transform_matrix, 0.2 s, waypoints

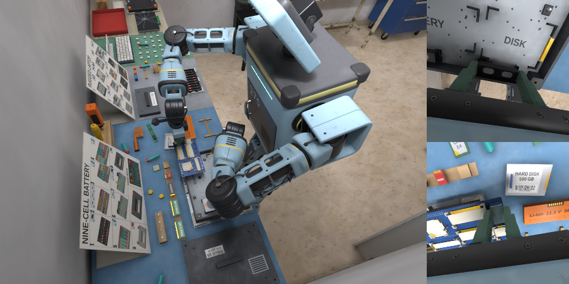R 401 -101 103, 1 0 -100, 0 -100 0, 20. L 198 31 55, 1 0 -100, 0 -100 0, 69. Base. Camera 475 556 988, -21 -55 -81, -96 29 5
right matrix: 1.000 0.004 0.006 0.401 0.004 -1.000 -0.004 -0.101 0.006 0.004 -1.000 0.103; gripper: 0.020
left matrix: 1.000 -0.004 0.006 0.198 -0.004 -1.000 -0.001 0.031 0.006 0.001 -1.000 0.055; gripper: 0.069
base: 0.000 0.000 0.000

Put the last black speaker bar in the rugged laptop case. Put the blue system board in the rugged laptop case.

right matrix: 1.000 0.004 0.005 0.401 0.004 -1.000 -0.001 -0.101 0.005 0.001 -1.000 0.103; gripper: 0.000
left matrix: 1.000 -0.004 0.007 0.198 -0.004 -1.000 -0.001 0.031 0.007 0.001 -1.000 0.051; gripper: 0.058
